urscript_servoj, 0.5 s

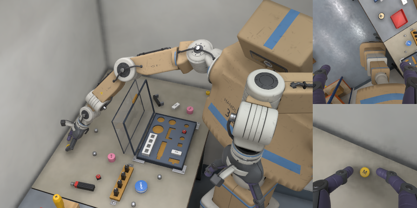R joints 61 54 -123 46 -11 -3 -132, 438 -671 34, 44 -32 -84, -59 -80 0, 42, tips 0 -30 146, 0 29 146. L joints 160 -8 -146 71 -63 84 -118, 378 143 581, 2 0 -100, 0 -100 0, 126, tips 0 75 146, 0 -74 147. Torso joints 628. Base. Camera 766 337 1275, -46 -53 -71, -75 66 -1
servoj([1.0694, 0.9510, -2.1472, 0.7958, -0.1852, -0.0538, -2.2970]) # right
rq_move(170) # right
set_thumb([0.000, -0.030, 0.146]) # right
set_index([0.000, 0.029, 0.146]) # right
servoj([2.7928, -0.1329, -2.5444, 1.2363, -1.0925, 1.4602, -2.0597]) # left
rq_move(0) # left
set_thumb([0.000, 0.075, 0.146]) # left
set_index([0.000, -0.074, 0.147]) # left
set_torso([0.628])
set_base([0.000, 0.000, 0.0000])

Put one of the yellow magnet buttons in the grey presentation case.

servoj([0.9893, 0.8801, -2.1346, 0.6645, -0.1499, -0.0102, -2.2711]) # right
set_index([0.000, 0.028, 0.146]) # right
set_base([0.000, 0.000, -0.0002])
